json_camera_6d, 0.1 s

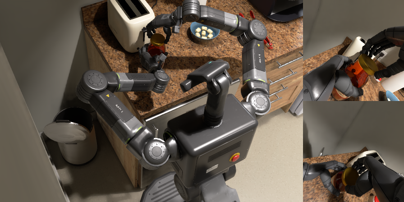R 30 -274 1552, -11 55 83, -91 -40 14, 59, tips 16 11 125, 22 85 125, 4 85 125, -12 78 122, -27 79 109. L 22 -229 1617, 41 -52 75, 90 38 -23, 82, tips 15 0 124, 21 -95 125, 4 -98 125, -12 -98 122, -28 -99 105. Camera 2217, 5 -57 -82
{"right": {"position": [0.030, -0.274, 1.552], "rotation": [-0.404, 0.735, -0.545, -0.908, -0.397, 0.138], "gripper": 0.059, "thumb": [0.016, 0.011, 0.125], "index": [0.022, 0.085, 0.125], "middle": [0.004, 0.085, 0.125], "ring": [-0.012, 0.078, 0.122], "little": [-0.027, 0.079, 0.109]}, "left": {"position": [0.022, -0.229, 1.617], "rotation": [0.170, -0.762, -0.624, 0.895, 0.385, -0.225], "gripper": 0.082, "thumb": [0.015, 0.000, 0.124], "index": [0.021, -0.095, 0.125], "middle": [0.004, -0.098, 0.125], "ring": [-0.012, -0.098, 0.122], "little": [-0.028, -0.099, 0.105]}}

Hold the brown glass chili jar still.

{"right": {"position": [0.030, -0.273, 1.554], "rotation": [-0.404, 0.735, -0.545, -0.908, -0.396, 0.139], "gripper": 0.044, "thumb": [0.019, 0.047, 0.116], "index": [0.021, 0.062, 0.122], "middle": [0.005, 0.071, 0.123], "ring": [-0.012, 0.077, 0.122], "little": [-0.027, 0.079, 0.109]}, "left": {"position": [0.022, -0.229, 1.617], "rotation": [0.170, -0.762, -0.625, 0.895, 0.384, -0.226], "gripper": 0.077, "thumb": [0.015, -0.001, 0.124], "index": [0.021, -0.096, 0.125], "middle": [0.004, -0.093, 0.125], "ring": [-0.012, -0.093, 0.122], "little": [-0.027, -0.097, 0.106]}}
